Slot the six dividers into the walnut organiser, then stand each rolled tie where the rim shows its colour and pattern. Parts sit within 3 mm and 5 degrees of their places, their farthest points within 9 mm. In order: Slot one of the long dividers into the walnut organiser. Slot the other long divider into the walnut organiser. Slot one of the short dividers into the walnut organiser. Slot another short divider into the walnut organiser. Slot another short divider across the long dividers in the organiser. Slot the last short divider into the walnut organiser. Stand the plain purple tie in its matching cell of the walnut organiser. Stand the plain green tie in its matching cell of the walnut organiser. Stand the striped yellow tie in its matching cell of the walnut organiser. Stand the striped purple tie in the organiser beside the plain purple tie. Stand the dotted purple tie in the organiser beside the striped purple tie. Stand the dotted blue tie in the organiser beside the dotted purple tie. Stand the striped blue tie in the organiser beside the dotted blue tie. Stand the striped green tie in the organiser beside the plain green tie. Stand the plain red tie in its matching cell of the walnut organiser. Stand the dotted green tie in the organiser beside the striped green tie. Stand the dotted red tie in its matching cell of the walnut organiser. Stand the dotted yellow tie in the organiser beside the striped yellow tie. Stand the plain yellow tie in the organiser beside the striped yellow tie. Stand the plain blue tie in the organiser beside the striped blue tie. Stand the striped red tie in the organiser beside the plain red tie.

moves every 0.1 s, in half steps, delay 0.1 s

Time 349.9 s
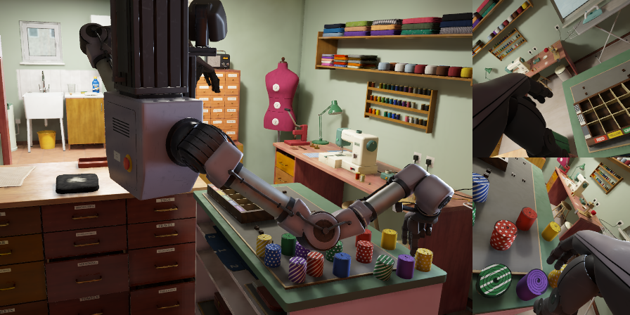C514 R630637545500600500518500598058t515511625i524583625m505583625r489540566l473538560e553611504 L469544697500600500417500444096t515512623i526395624m505394625r484394622l460398603e376499646

hold
hold
R500504502
R501522508
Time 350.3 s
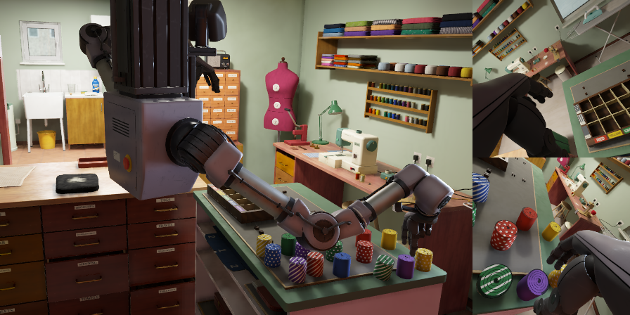C514 R629637545500600500518500598058t515511625i524583625m505583625r489540566l473538560e552611504 L469544698500600500417500444096t515512623i526395624m505394625r484394622l460398603e375500646

R501542514500498500500t500502500i500498500m500498500
R501556512t500505500i500495500m500495500
R501554508m500495500
R500536502t500504500i500495500m500495500
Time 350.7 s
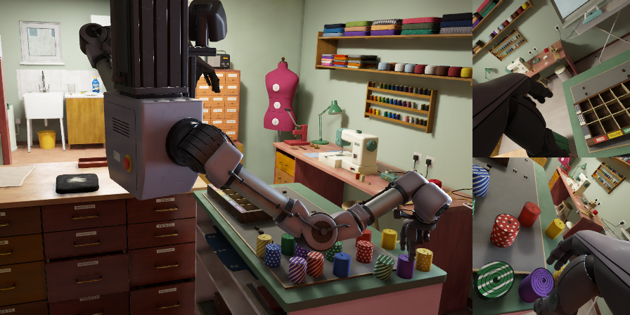C514 R630645547500600500517500598054t515512625i524582625m505581626r489540566l473538560e552612507 L469544698500600500417500444096t515512623i526395624m505394625r484394622l460398603e376500646

R500516500t500504500i500495500m500495500
Rt500504500i500495500m500495500
Rt500504500i500495500m500495500
Rt500500499i500501500m500495500
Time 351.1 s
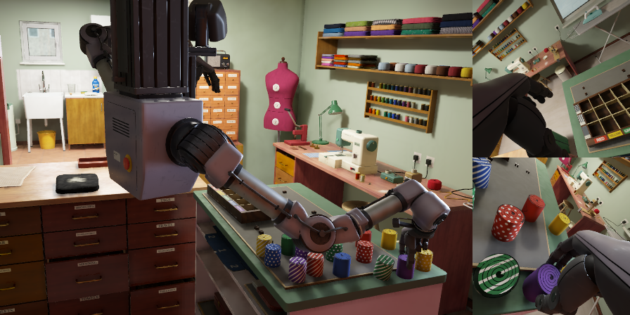C514 R630649547500600500517500598044t515517625i523576625m505576626r489540566l473538560e551613507 L469544698500600500417500444096t515512623i526395624m505394625r484394622l460398603e376500646

Rt500503499i500499499m500499499
R500496500t501509498i500496499m500497498r500500498l500500499
R500478500t501515498i499493499m500495498r500500497l500500497
R500458502t501515497i499493499m500494498
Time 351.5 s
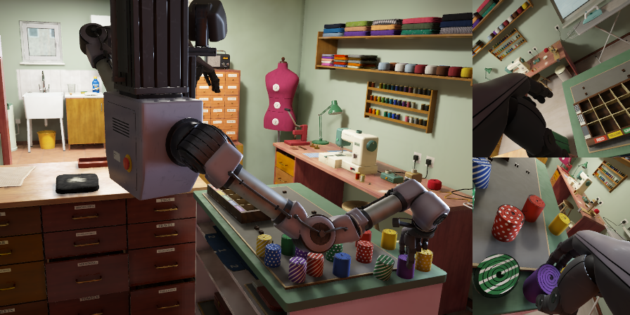C514 R630649547500600500517500598041t515518624i523575625m505573625r489540565l473538559e551613507 L469544698500600500417500444096t515512623i526395624m505394625r484394622l460398603e376500646

R499434508500504500500t501514498i499492499m500493499r500500497
R494422519500510500500r500500497l500500498
R483428540500516500500i499491499l500500498
R473448560500518500500r500500497l500500498
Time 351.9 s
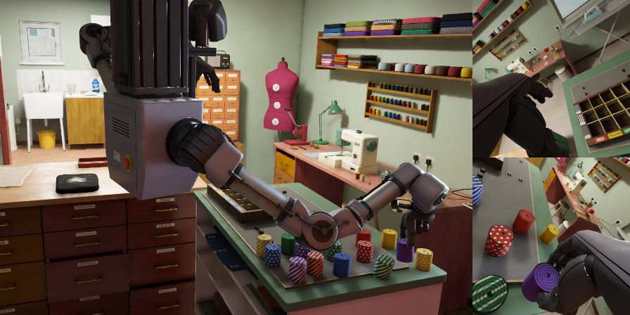C514 R629635550501600500522500597036t515521624i523574625m505570625r489540561l473538556e552612507 L469544697500600500417500444096t515512623i526395624m505394625r484394622l460398603e376500646

R466474577500518500500m500497499l500500498
R467488581500518500500
R470500571500514502500t501512498r500501497l500501498
R476500552500510500500
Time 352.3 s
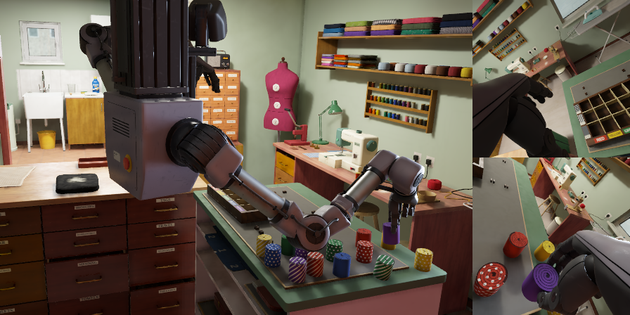C514 R623630564501600500533500594035t515521624i523574625m505569625r489540559l473538554e549616516 L469544698500600500417500444096t515512623i526395624m505394625r484394622l460398603e376500646

R488500527t501514498i499490498m500495499l500501498
R495500510r500501499
hold
Rt502513497r500501499l500501499
